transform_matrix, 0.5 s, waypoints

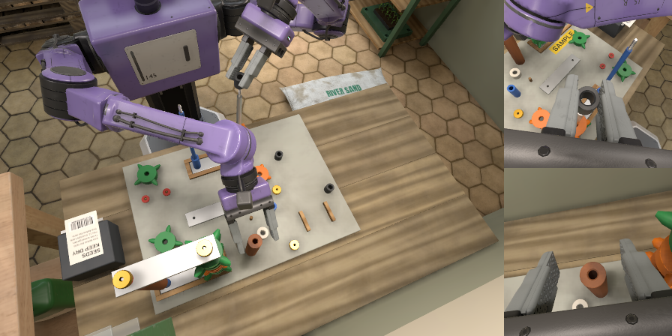R 717 14 204, 77 -5 -64, -6 -100 0, 65. L 437 95 357, 34 -69 -64, -90 -44 0, 23. Base. Camera 785 -66 786, -34 22 -91, 42 91 6
right matrix: 0.641 -0.063 0.765 0.717 -0.038 -0.998 -0.051 0.014 0.767 0.004 -0.642 0.204; gripper: 0.065
left matrix: 0.283 -0.897 0.340 0.437 -0.578 -0.442 -0.686 0.095 0.766 -0.002 -0.643 0.357; gripper: 0.023
base: 0.000 0.000 0.000

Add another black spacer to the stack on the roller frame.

right matrix: 0.643 -0.064 0.763 0.717 -0.044 -0.998 -0.046 0.014 0.764 -0.004 -0.645 0.191; gripper: 0.044
left matrix: 0.283 -0.897 0.338 0.436 -0.578 -0.441 -0.687 0.094 0.766 -0.001 -0.643 0.341; gripper: 0.000
